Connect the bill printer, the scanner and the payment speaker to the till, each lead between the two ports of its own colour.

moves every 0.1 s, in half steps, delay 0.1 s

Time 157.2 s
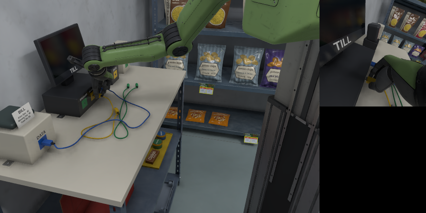C529 R436624495476597505532503595012t512535624i523562625m505563625r490544555e512564474

R480496499t511543476
R477496498
R477498498498498504500
R476498499
R474498501t511544474i503476490m501480490
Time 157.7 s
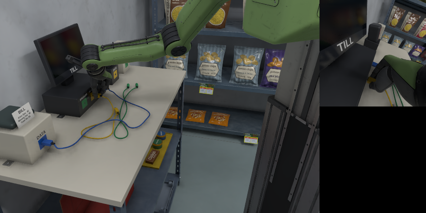C529 R435623495476597504532504595011t510536624i517562625m504562624r490544556e511564473

R472498502
R469498501498498504500
Ri493479491
hold
R463494496
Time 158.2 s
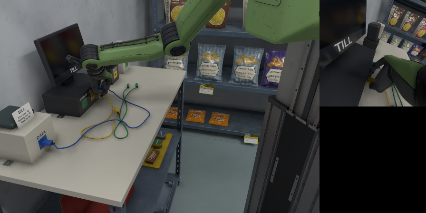C529 R435624496477597504534504594011t509535624i528560625m499562624r490544556e509563472

hold
hold
R467498501
R465496502
hold
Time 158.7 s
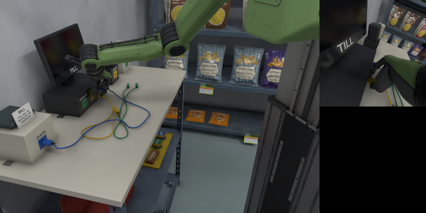C529 R434623496477597504534504594011t508536624i526561625m499563625r490544556e509563472

hold
R464496500
R462496501
R461496499
hold
hold
